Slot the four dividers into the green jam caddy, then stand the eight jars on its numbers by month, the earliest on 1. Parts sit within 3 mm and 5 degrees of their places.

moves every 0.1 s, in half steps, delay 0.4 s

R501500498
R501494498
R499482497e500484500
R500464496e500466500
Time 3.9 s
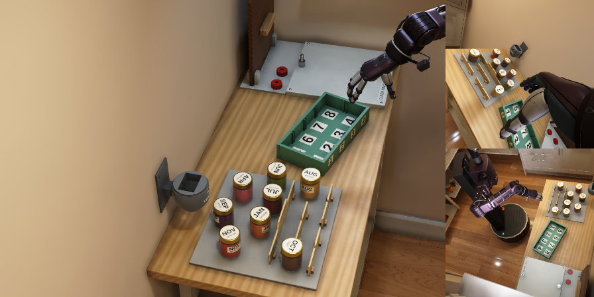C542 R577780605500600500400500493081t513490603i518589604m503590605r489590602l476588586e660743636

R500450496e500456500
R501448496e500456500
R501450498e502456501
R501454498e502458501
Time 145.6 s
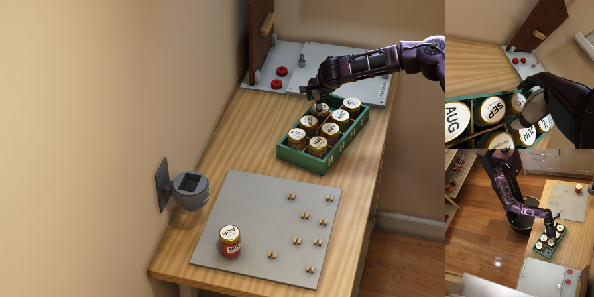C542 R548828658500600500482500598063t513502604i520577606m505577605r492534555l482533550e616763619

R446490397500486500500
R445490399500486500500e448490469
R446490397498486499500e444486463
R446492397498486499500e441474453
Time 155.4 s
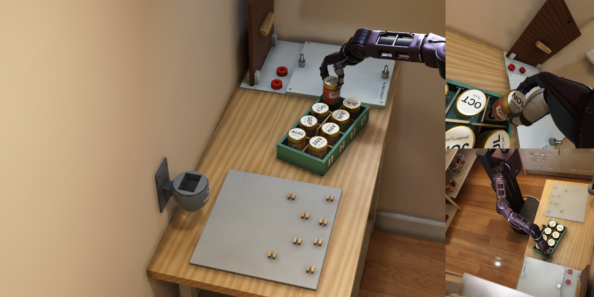C542 R565825683500600500446500584045t513512605i520570605m505570605r492535548l482534543e630767622

R501534496
R501522496
R501512496t500514498i500493500m500492499r500501499l500501500
Rt500505500i500498500m500497500r500501500
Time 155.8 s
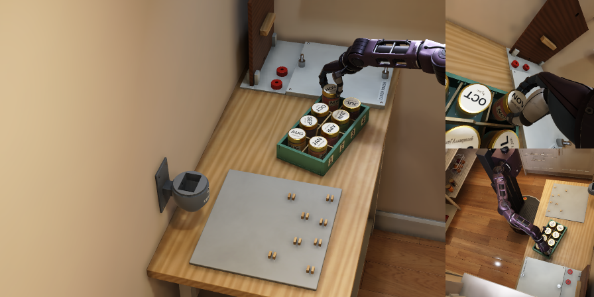C542 R564833683500600500446500584045t513512605i520570605m505570605r492535548l482534543e628771622

R501498496t500499500i500501500m500501500r500499500l500499500
R501498496t500497500i499503500m500503500r500499500l500499500
Rt500495500i500505500m500505500
Rt500493500i500505500m500505500r500500503l501499503
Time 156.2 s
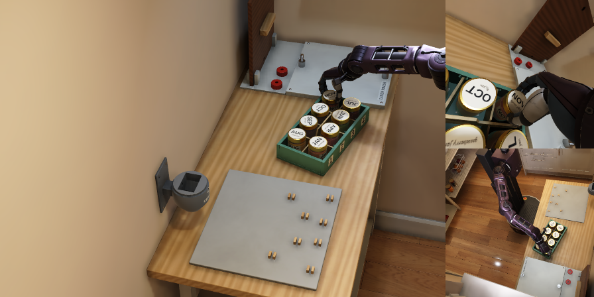C542 R564838683500600500446500584046t513512605i520570605m505570605r492535547l482535543e627774621

Rt500495500i500501500m500502500
Rt500498500m500499500r500500506l501499505
R501488496
R501470496r500500504
R507448494t500487499i500512500m500513500l500500501
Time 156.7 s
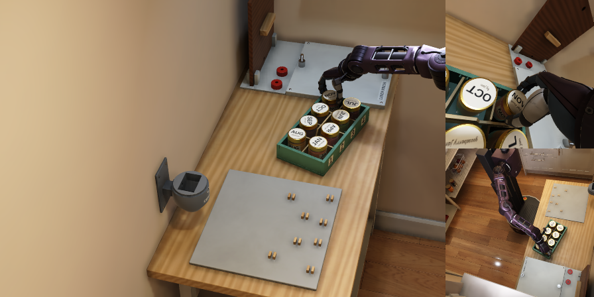C542 R564838683500600500446500584056t512506605i520575605m505575605r492534548l482533544e626774621

R518430492t500485499m500515500l500500501
R533420487e555458502
R548416482i500504499e568456501
R555420481i500503499e574470499
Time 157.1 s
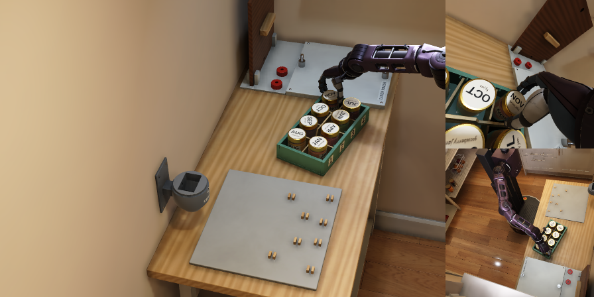C542 R564836683500600500446500584058t512504605i520574605m505574605r492534554l482532549e627773622

R555430481
R547446484
R536468486
R521484491
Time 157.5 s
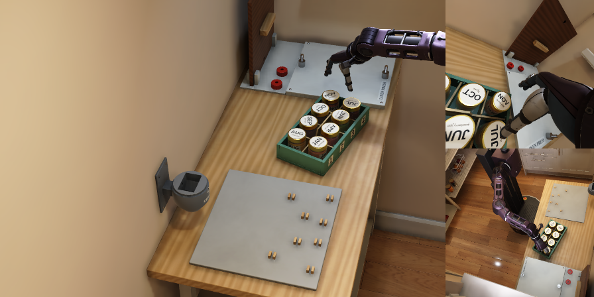C542 R570821681500600500446500584081t512490603i520587605m505589605r492534555l482532549e638765622

R509494493
R501498496
hold
hold
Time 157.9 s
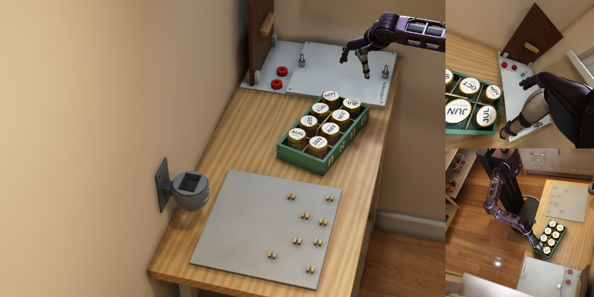C542 R580810678500600500446500584081t512490603i520589604m505589605r492534555l482532549e650763621

hold
hold
hold
R500500500
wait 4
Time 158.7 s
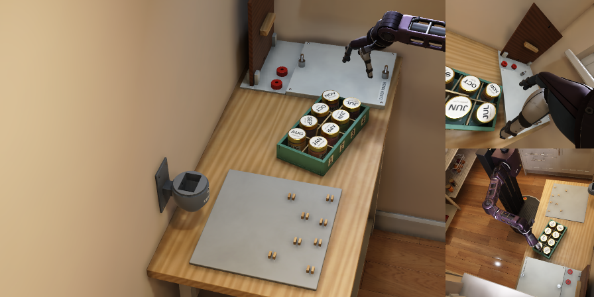C542 R581809677500600500446500584081t512489603i520589604m505589605r492534555l482532549e651764621

hold
hold
hold
hold
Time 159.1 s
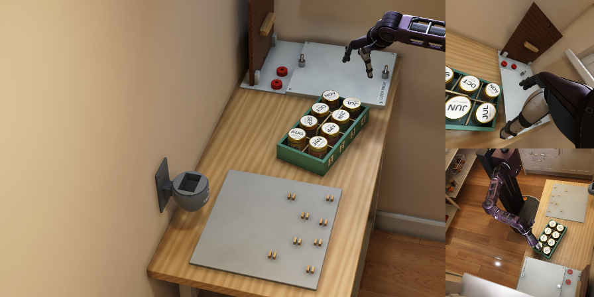C542 R581809678500600500446500584081t512489603i520589604m505589605r492534555l482532549e651764621

hold
hold
hold
hold
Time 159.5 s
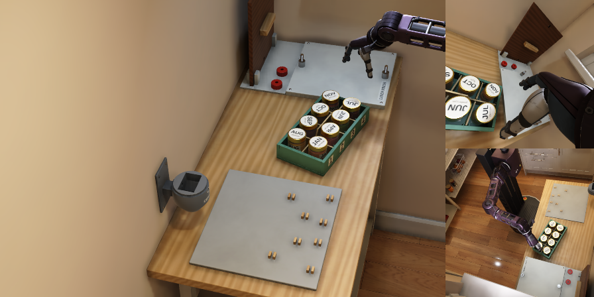C542 R581809678500600500446500584081t512489603i520589604m505589605r492534555l482532549e651764621

hold
hold
hold
hold
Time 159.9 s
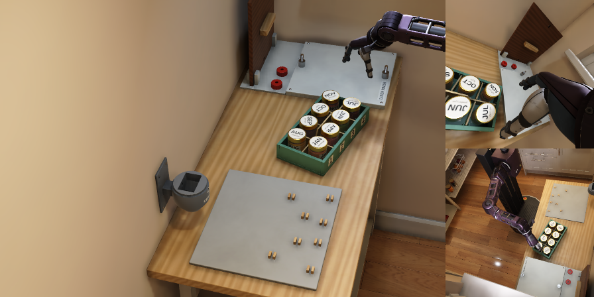C542 R581809678500600500446500584081t512489603i520589604m505589605r492534555l482532549e651764621

done
